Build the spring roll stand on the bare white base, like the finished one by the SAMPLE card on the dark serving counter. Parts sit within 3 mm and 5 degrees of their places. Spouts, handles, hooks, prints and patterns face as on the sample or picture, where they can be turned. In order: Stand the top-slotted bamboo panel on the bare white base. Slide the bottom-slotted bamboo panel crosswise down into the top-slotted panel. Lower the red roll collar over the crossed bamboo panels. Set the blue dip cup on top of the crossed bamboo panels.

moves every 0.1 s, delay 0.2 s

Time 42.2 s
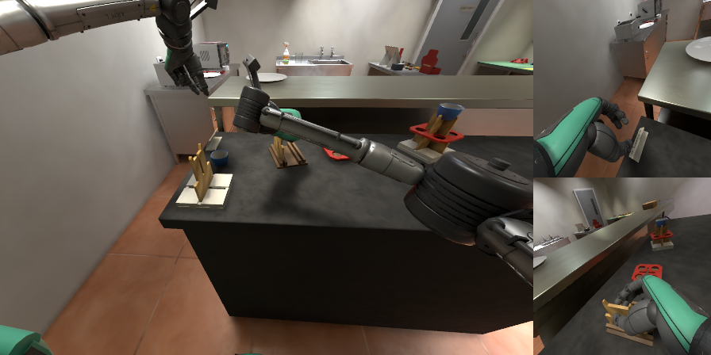C540 R511556374482564575598502521008t515534625i524557626m506558626r490540566l478539560e565543290 L452535395524595520570498429026t515474624i524433626m506432625r490460566l478461559e417505294 E508534

Rt500501500i500497500m500494500
Rt500506498i499497498m500498498r500500499
Rt501511496i499496497m500497497r500500497l501500498
Rt501513495
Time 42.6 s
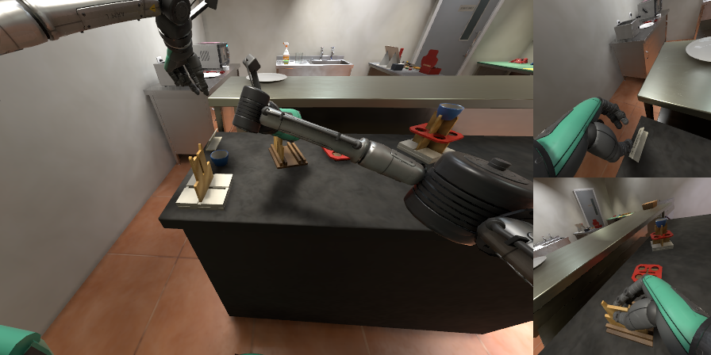C540 R511556374482564575598502521003t515536626i524554627m506554626r490540566l478539560e565543291 L452535395524595520570498429026t515474624i524433626m506432625r490460566l478461559e417505294 E508534

Rt501510496r500500497l501501497
Rt501509497i499495498m499496498r500500497
Rr500500497l501500498
Rr500500497l500500498
